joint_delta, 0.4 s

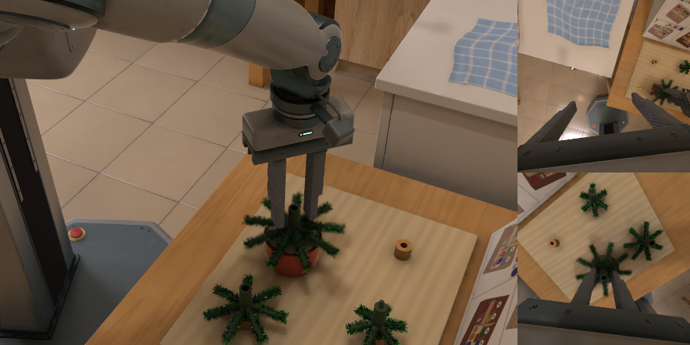R joints -43 133 27 124 -75 55 -58, 487 -338 102, 0 0 -100, -92 -38 0, 36. L joints 115 9 -89 82 -67 99 -106, 581 -36 330, 0 0 -100, 0 -100 0, 128. Torso joints 634. Base. Camera 482 -978 726, -5 75 -65, 100 6 0

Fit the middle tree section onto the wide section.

R550485499499541538497500 B500500500
